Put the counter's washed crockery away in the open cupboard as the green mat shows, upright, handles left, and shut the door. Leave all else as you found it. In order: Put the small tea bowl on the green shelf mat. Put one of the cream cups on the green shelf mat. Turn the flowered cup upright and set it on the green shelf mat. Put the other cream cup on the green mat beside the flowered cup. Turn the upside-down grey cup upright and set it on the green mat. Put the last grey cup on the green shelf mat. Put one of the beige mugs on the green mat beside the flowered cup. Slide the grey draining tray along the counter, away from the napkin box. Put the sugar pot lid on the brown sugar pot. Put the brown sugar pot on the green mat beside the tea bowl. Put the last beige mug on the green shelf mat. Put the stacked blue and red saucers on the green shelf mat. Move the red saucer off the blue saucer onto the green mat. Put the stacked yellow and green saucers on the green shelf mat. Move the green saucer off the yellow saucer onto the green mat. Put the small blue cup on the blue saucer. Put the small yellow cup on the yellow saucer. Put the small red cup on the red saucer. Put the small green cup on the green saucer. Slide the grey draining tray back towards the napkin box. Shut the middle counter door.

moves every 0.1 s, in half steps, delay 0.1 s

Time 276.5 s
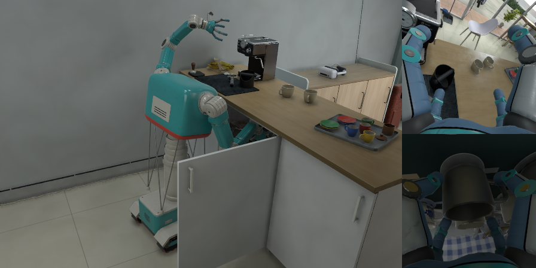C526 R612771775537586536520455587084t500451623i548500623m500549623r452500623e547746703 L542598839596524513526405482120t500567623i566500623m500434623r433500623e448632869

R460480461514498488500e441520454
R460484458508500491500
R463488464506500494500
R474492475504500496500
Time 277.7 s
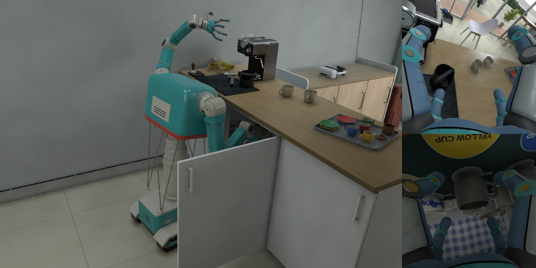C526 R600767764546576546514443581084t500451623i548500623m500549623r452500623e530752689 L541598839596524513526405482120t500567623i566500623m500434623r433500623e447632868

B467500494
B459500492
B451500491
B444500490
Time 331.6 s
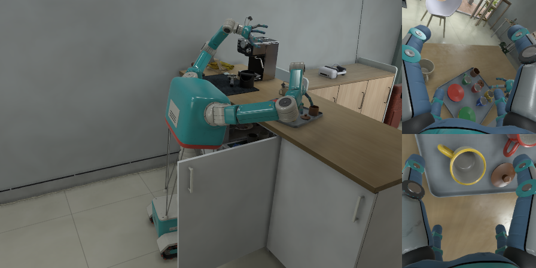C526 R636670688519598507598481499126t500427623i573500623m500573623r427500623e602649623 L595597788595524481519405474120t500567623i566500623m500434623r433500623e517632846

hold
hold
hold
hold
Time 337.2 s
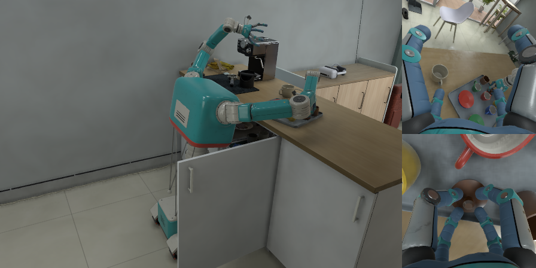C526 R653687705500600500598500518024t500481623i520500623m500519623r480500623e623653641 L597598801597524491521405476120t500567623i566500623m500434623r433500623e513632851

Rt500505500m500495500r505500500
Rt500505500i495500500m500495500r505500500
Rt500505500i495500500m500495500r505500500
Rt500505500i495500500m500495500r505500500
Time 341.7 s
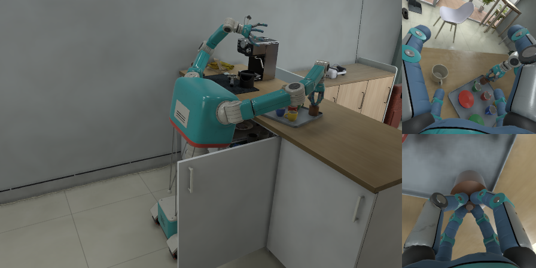C526 R668676720500600500598500518008t500490623i511500623m500512623r489500623e623645667 L597598801597524491521405476120t500567623i566500623m500434623r433500623e513632851

R497504500
R499496499
hold
hold
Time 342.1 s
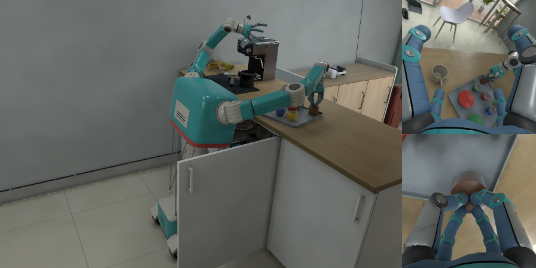C526 R668677720500600500598500518008t500490623i511500623m500511623r490500623e623646667 L597598801597524491521405476120t500567623i566500623m500434623r433500623e513632851

hold
hold
hold
Rt500512493m501482489
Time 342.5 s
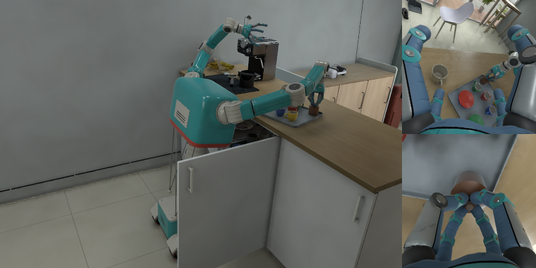C526 R668677720500600500598500518008t500490623i511500623m500511623r490500623e623646667 L597598801597524491521405476120t500567623i566500623m500434623r433500623e513632851

Rt500506497i491500495m500491495r509500495
Rt500499500i500500501m500500501r500500501
Rt500498500i502500500m500502500r498500500
Rt500497500i503500500m500503500r497500500
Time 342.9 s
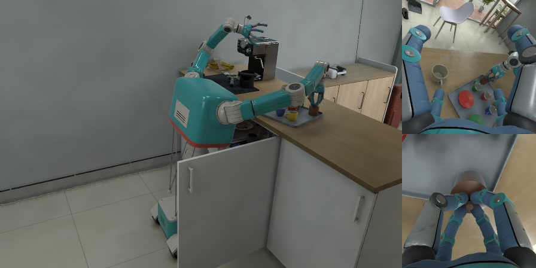C526 R668677720500600500598500518011t500488623i513500623m500513624r488500624e623646667 L597598801597524491521405476120t500567623i566500623m500434623r433500623e513632851

Rt500497499i503500499m500504499r496500499
Rt500492500i509500500m500509500r491500500
Rt500484500i516500500m500516500r483500500
Rt500477500i523500500m500522500r477500500
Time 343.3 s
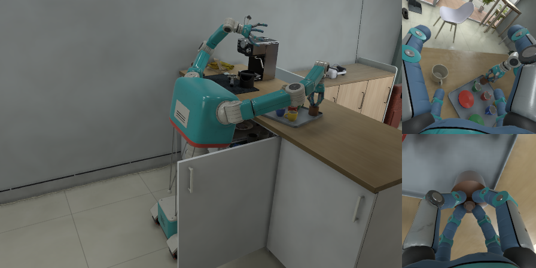C526 R668677720500600500598500518022t500482623i518500623m500518623r483500623e623646667 L597598801597524491521405476120t500567623i566500623m500434623r433500623e513632851

Rt500477500i523500500m500523500r476500500
hold
hold
hold
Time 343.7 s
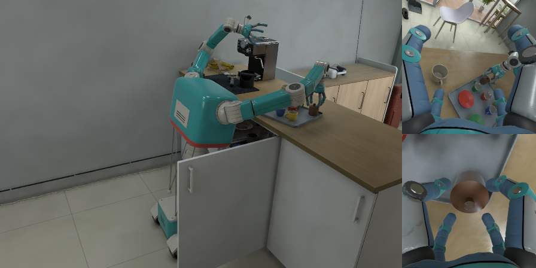C526 R668677720500600500598500518066t500459623i539500623m500539623r461500623e623646667 L597598801597524491521405476120t500567623i566500623m500434623r433500623e513632851

hold
hold
hold
R500498500
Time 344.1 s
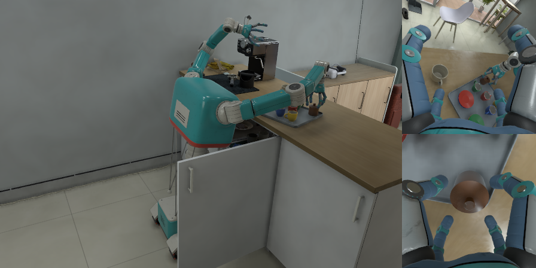C526 R668677720500600500598500518073t500457623i543500623m500543623r457500623e623646667 L597598801597524491521405476120t500567623i566500623m500434623r433500623e513632851

R500500500
hold
R499500499
R500500500
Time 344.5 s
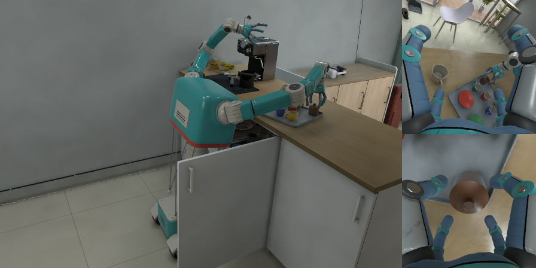C526 R668677720500600500598500518073t500457623i543500623m500543623r457500623e623646667 L597598801597524491521405476120t500567623i566500623m500434623r433500623e513632851

R500502500
R499504501
R499508499
R499512499
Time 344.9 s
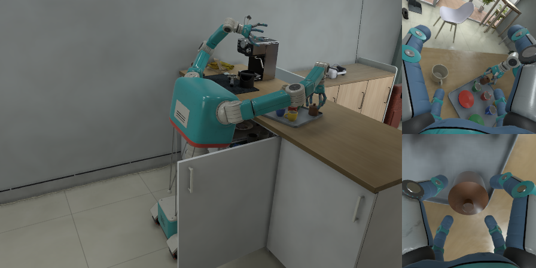C526 R668678720500600500598500518073t500457623i543500623m500543623r457500623e623647667 L597598801597524491521405476120t500567623i566500623m500434623r433500623e513632851

R499516499
R499518499
R499520499
R497518500
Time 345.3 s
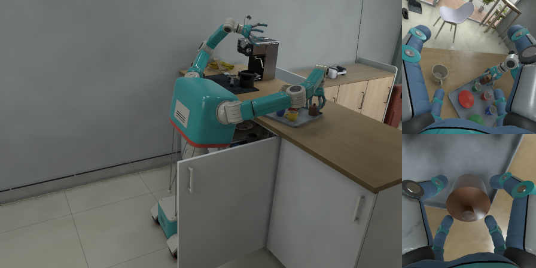C526 R668682720500600500598500518073t500457623i543500623m500543623r457500623e624649666 L597598801597524491521405476120t500567623i566500623m500434623r433500623e513632851

R497514500
R500512500
R500506500
hold
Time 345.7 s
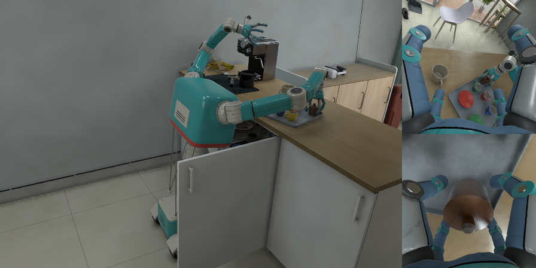C526 R668686720500600500598500518073t500457623i543500623m500543623r457500623e624651665 L597598801597524491521405476120t500567623i566500623m500434623r433500623e513632851

hold
Rt500501500i499500500m500499500r501500500
Rt500505500i495500500m500495500r505500500
hold
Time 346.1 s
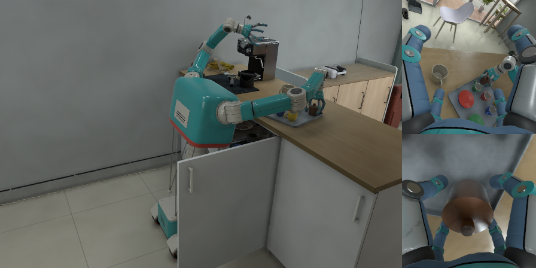C526 R668687720500600500598500518073t500457623i543500623m500543623r457500623e624651665 L597598801597524491521405476120t500567623i566500623m500434623r433500623e513632851

Rt500505500i495500500m500495500r505500500
Rt500505500i495500500m500495500r505500500
Rt500505500i495500500m500495500r505500500
Rt500505500i495500500m500495500r505500500
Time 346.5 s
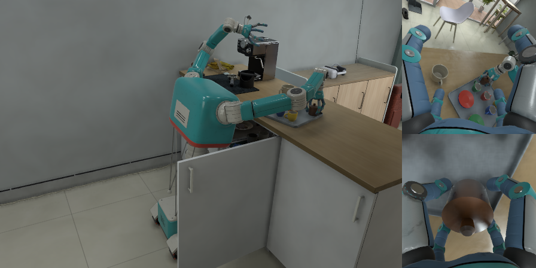C526 R668687720500600500598500518062t500463623i538500623m500538623r462500623e624651665 L597598801597524491521405476120t500567623i566500623m500434623r433500623e513632851

Rt500505500i495500500m500495500r505500500
Rt500505500i495500500m500495500r505500500
Rt500505500i495500500m500495500r505500500
Rt500501500i499500500m500499500r501500500
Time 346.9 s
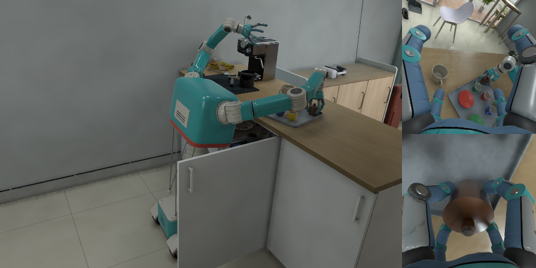C526 R668687720500600500598500518051t500468623i533500623m500533623r467500623e624651665 L597598801597524491521405476120t500567623i566500623m500434623r433500623e513632851

Rt500506498i491500497m500491497r509500497
R499498499t500511496i484500494m500483494r517500494
Rt500515495i479500492m500479492r522500492
Rt500514495i480500493
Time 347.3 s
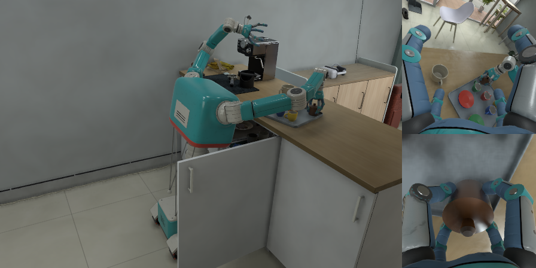C526 R668687720500600500598500518048t500469623i531500623m500531623r468500623e624651665 L597598801597524491521405476120t500567623i566500623m500434623r433500623e513632851

Rr520500493
hold
hold
R497486500
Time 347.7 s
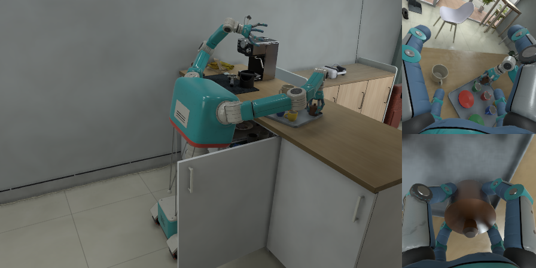C526 R668687720500600500598500518048t500470623i531500623m500531623r468500623e624651665 L597598801597524491521405476120t500567623i566500623m500434623r433500623e513632851

R497474500501500496500
R497458500505500489500
R496446496508500483500
R490438493512500479500
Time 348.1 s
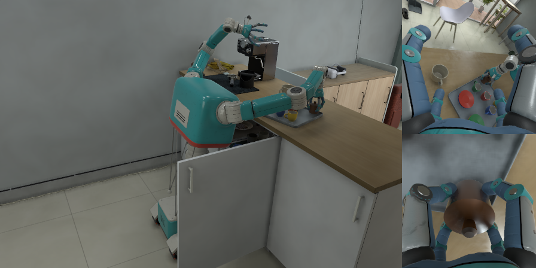C526 R668683720504600502598496518048t500470623i531500623m500531623r468500623e624649663 L597598801597524491521405476120t500567623i566500623m500434623r433500623e513632851

R483432492514500474500
R473432488514500471500e488470441
R464440482512500473500e485476435
R461454479511500480500e485482441
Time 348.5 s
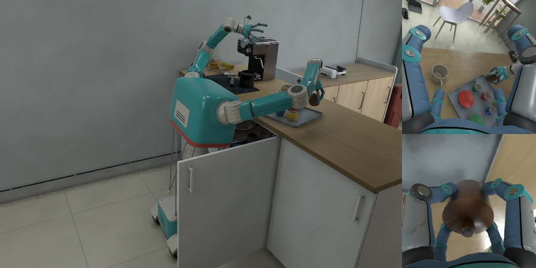C526 R665669719522597511596477517048t500470623i531500623m500531623r468500623e622644653 L597598801597524491521405476120t500567623i566500623m500434623r433500623e513632851

R467468482508500486500
R479482490506500491500
hold
R499496499
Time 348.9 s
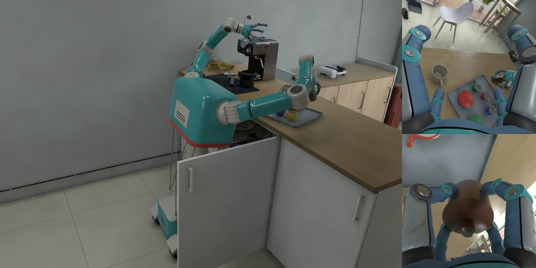C526 R659662715534593517592464515048t500470623i531500623m500531623r468500623e619641643 L597598801597524491521405476120t500567623i566500623m500434623r433500623e513632851

hold
hold
hold
B497500501
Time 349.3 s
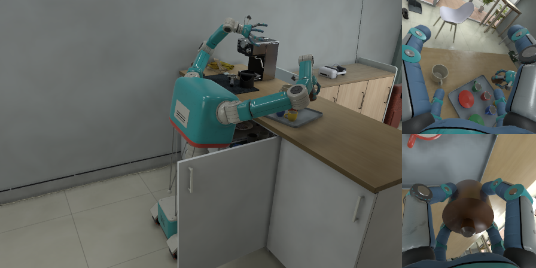C526 R659662715533593517592464515048t500470623i531500623m500531623r468500623e619641643 L597598801597524491521405476120t500567623i566500623m500434623r433500623e513632851

B490500503
B479500507
B467500511
B457500515
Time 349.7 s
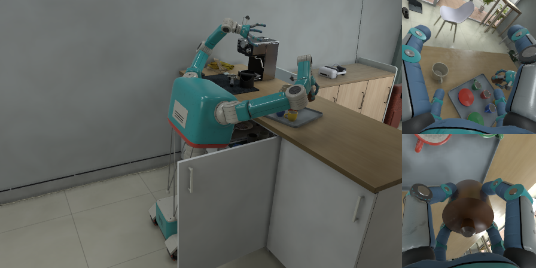C526 R656663715533593517592464515048t500470623i531500623m500531623r468500623e616641642 L593598800597524491522405477120t500567623i566500623m500434623r433500623e508632849

B449500519
B442500522
B437500524
R496494499 B434500526
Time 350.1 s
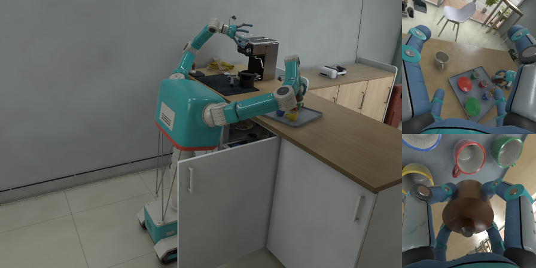C526 R636663711532593519591464519048t500470623i531500623m500531623r468500623e599641636 L570598794597524495522405477120t500567623i566500623m500434623r433500623e484632839

L497498500 B433500528
B434500530
B439501530
B444501530
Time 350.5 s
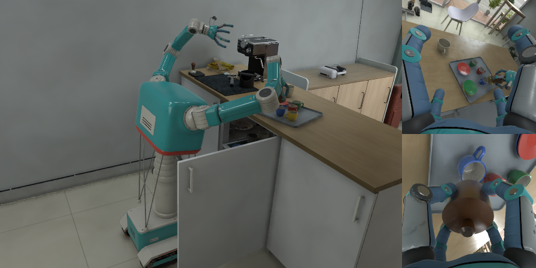C526 R610662704532593520590464523048t500470623i531500623m500531623r468500623e578641628 L540597784597524500523405478120t500567623i566500623m500434623r433500623e452632825

B451501531
B461501530
B471501528
B482502525
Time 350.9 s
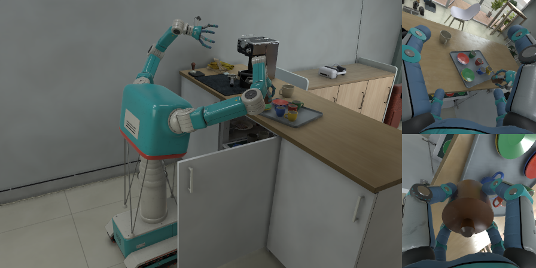C526 R592662698531593521590464526048t500470623i531500623m500531623r468500623e562641621 L519597775597524503524405479120t500567623i566500623m500434623r433500623e430632814

B493502521
B496503521
B493503526
B488504539
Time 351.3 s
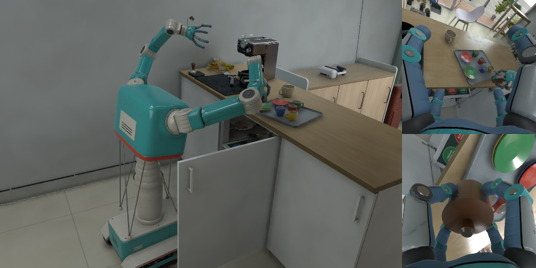C526 R587663703530593523588464531048t500470623i531500623m500531623r468500623e560641624 L511598777597524508525405481120t500567623i566500623m500434623r433500623e419632810

R493492499 L490492496 B484504554
B481505571
B479505584
R499496501 L499498501 B477507593
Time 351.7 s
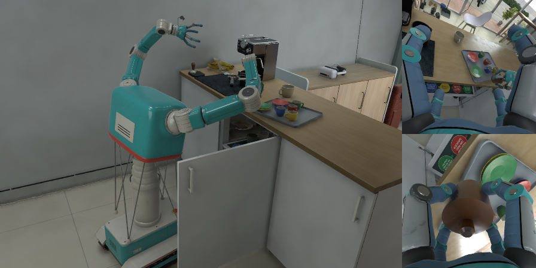C526 R579662713527593526585464539048t500470623i531500623m500531623r468500623e560641633 L495597778596524517527405483120t500567623i566500623m500434623r433500623e401632803

R499496501 B476508599
B477510598
L500498500 B478513595
R500498500 B481515590
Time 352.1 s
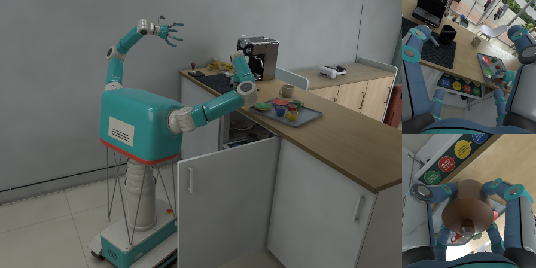C526 R561662734522593531575464555048t500470623i531500623m500531623r468500623e560641651 L466597781590524536530405489120t500567623i566500623m500434623r433500623e369632786

B485517581
B489519570
B493520559
R499496499 L500498500 B497522541
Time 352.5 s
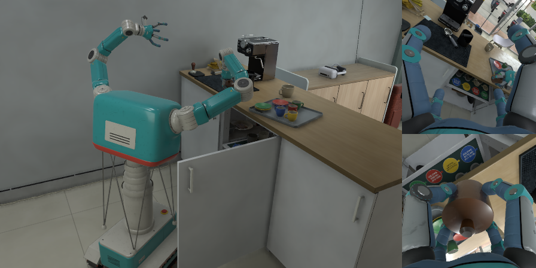C526 R545662748517593534565464567048t500470623i531500623m500531623r468500623e557641667 L443597779583524550531405494120t500567623i566500623m500434623r433500623e347633769

R501498499
L504498499
R500494494i481501493r520501493
R500492494i481501493r520501493 L500496494
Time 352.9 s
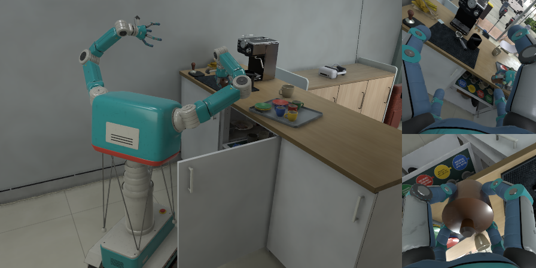C526 R538663757514593535560464572048t500470623i531500623m500531623r468500623e556641676 L435598780579524556532405496120t500567623i566500623m500434623r433500623e339632762

Ri481501493r520501493
Ri481501493r520501493
Ri481501493r520501493
Ri481501493r520501493 L497496497
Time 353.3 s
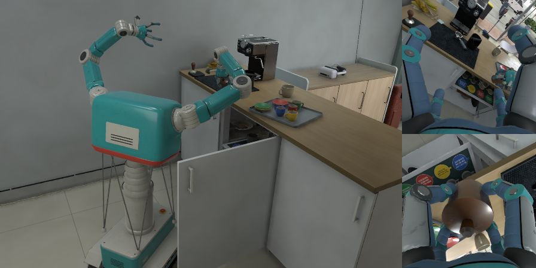C526 R539662756514593535560464572048t500470623i531500622m500531623r468500623e556641675 L435598780579524556532405496120t500567623i566500623m500434623r433500623e339632762

Ri481501493r520501493
Ri481501493r520501493 B500500500
R499504499i481501493r520501493e503522508 L500506500e507514507
R497522500i481501493r520501493e506556523 L500522500e516536518
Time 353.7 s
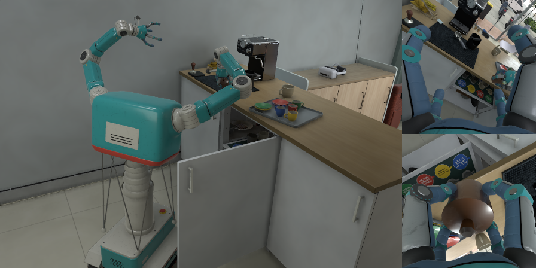C526 R539662756514593535560464571048t500470623i531500622m500531623r468500623e556641675 L435598780579524556532405496120t500567623i566500623m500434623r433500623e340632762

R501542504497500500500i481501493r520501493e508580530 L503542506499500501500e522554524
R501550504i481501494r520501493e508590530 L503550506e520562525
R499546499i481501494r520501493e508588527 L497546497e517560522
R497538497i481502493r520502493e506578523 L496538493e514554520
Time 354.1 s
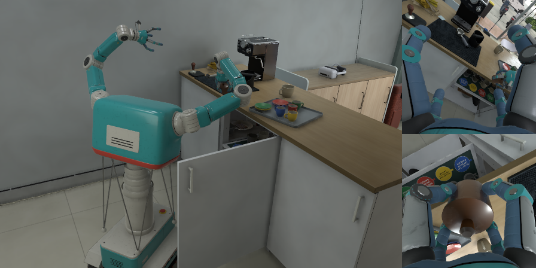C526 R539671757514593534560465572048t500470623i531500623m500531623r468500623e558656680 L436606781579525556532405497120t500567623i566500623m500434623r433500623e343643767

R497528497501500499500i481502493r520502493e502566524 L497528494e516544515
R497510494i481502493r520502493e499552524 L497512492501500499500e520530511
R497494494i481502493r520502493e496528516 L497498492e513516507
Ri481502493r520502493
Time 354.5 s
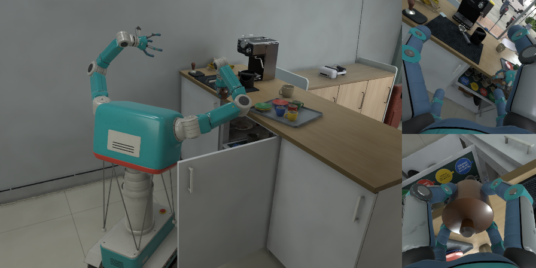C526 R539678756514593534560464572048t500470623i531500623m500531623r468500623e558671685 L435613780579525556532405496120t500567623i566500623m500434623r433500623e347652770

Ri481502493r520502493
R501500499i481502493r520502493
Ri481502493r520502493
R499498499i481502493r520502493
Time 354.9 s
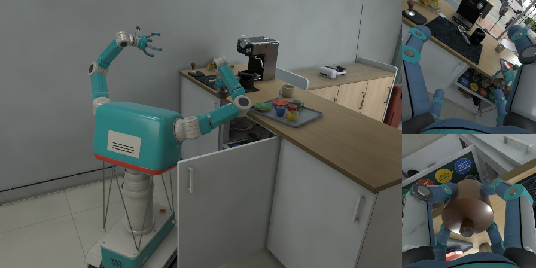C526 R539677756514593534560464572048t500470623i531500623m500531623r468500623e558671686 L435613780579524556532405496120t500567623i566500623m500434623r433500623e348653771

R496502499501498501500i481502493r520502493
R494512503503496500500i481502493r520502493e500516506 L500498497
R492522509501494499500i481502493r520502493e499530510
R486532512500492500500i481502493r520502493e495536517
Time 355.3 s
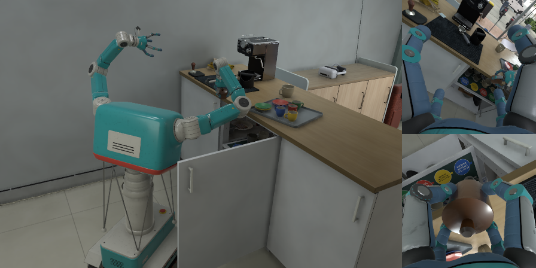C526 R538679757513593536559464572048t500470623i531500623m500531623r468500623e558673687 L435613780579524556532405496120t500567623i566500623m500434623r433500623e348653770

R482540516501490501500i481502493r520502493e493550519
R478550517503488500500i481502493r520502493e490560521
R475560517503488500500i481502493r520502493e489574517
R475570517504488501500i481502493r520502493e482584519
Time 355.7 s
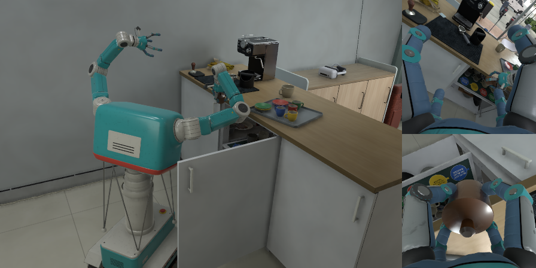C526 R535688760511592537554463576048t500470623i531500623m500531623r468500623e557683691 L435613780579524556532405496120t500567623i566500623m500434623r433500623e348653770

R475576515504488501500i481502493r520502493e478596515
R478584509504492501500i481502493r520502493e470606510
R486588500504498501500i481502493r520502493e467614499
R498590487504504501500i481502493r520502493e470612482
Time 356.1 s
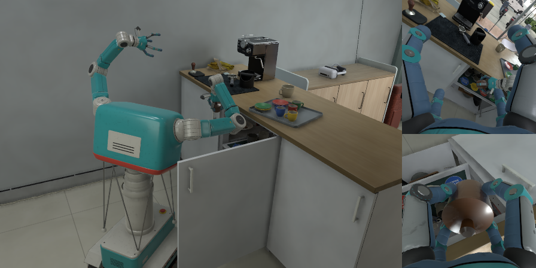C526 R529705764507591540548462579048t500470623i531500623m500531623r468500623e552703694 L435613780579524556532405496120t500567623i566500623m500434623r433500623e348653770

R515592473504512501500i481502493r520502493e477608461
R530592460506522500500i481502493r520502493e482602444
R543588447506530500500i481502493r520502493e485596432
R550582437504534501500i481502493r520502493e480592425
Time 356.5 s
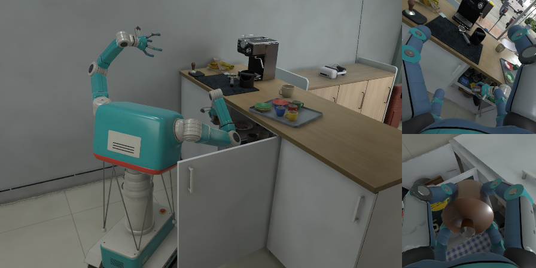C526 R532725759509590543555459573048t500470623i531500623m500531623r468500623e547726686 L435613780579524556532405496120t500567623i566500623m500434623r433500623e348652770

R554574427503534500500i481502493r520502493e473586421
R554570418503536500500i481502493r520502493e459584419
R554568413504536499500i481502493r520502493e441586420
R549564411504534499500i481502493r520502493e421582429
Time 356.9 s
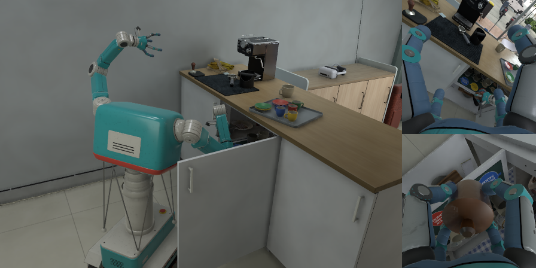C526 R544743744520589542572458555048t500470623i531500623m500531623r468500623e540746670 L435613780579524556532405496120t500567623i566500623m500434623r433500623e348653770

R544556412501532499500i481502493r520502493e406572445
R538552406501532499500i481502493r520502493e403560448
R536550399501532499500i481502493r520502493e414546439
R534548396501532499500i481502493r520502493e425534433
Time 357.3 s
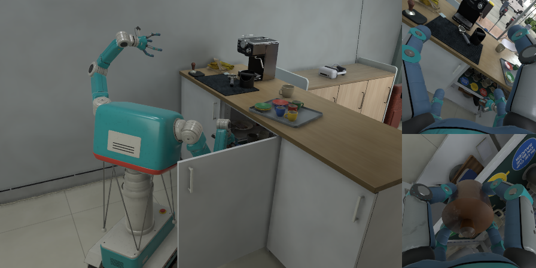C526 R555758721531588537584457532048t500470623i531500623m500531623r468500623e517763652 L435613780579524556532405496120t500567623i566500623m500434623r433500623e348653770

R527542398501530499500i481502493r520502493e432526435
R521534403501528499500i481502493r520502493e435518440
R517528411501524499500i481502493r520502493e441512449
R511522419501520499500i481502493r520502493e448508458
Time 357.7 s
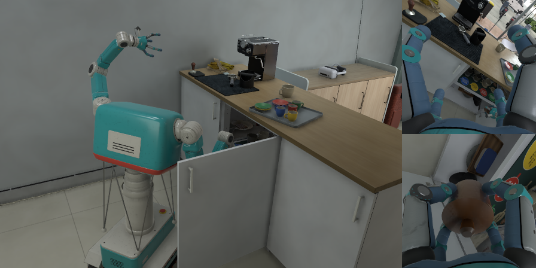C526 R561767702538587531589456515048t500470623i531500623m500531623r468500623e506767642 L435613780579524556532405496120t500567623i566500623m500434623r433500623e348653770

R507516432501518499500i481502493r520502493e456504465
R505510449500514500500i481502493r520502493e466500475
R504504465500508500500i481502493r520502493e477500483
R501502479500504500500i481502493r520502493e489502492
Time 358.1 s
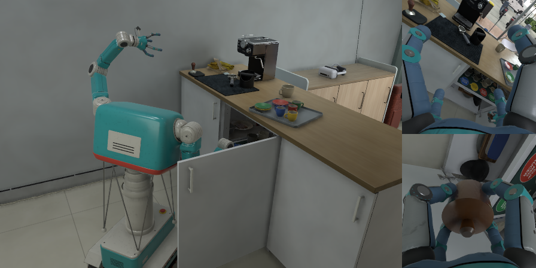C526 R563771687543587526589455503048t500470623i531500623m500531623r468500623e497768635 L435613780579524556532405496120t500567623i566500623m500434623r433500623e348652770

Ri481502493r520502493
Ri481502493r520502493
Ri481502493r520502493
Ri481502493r520502493
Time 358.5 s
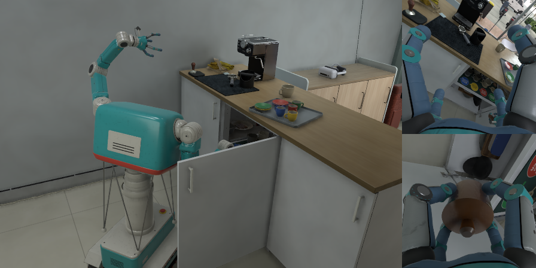C526 R563772684543587525590455501048t500470623i531500623m500531623r468500623e495768634 L435613780579524556532405496120t500567623i566500623m500434623r433500623e348653770

Ri481502493r520502493
Ri481502493r520502493
R500496500i481502493r520502493
Ri481503493r520503493
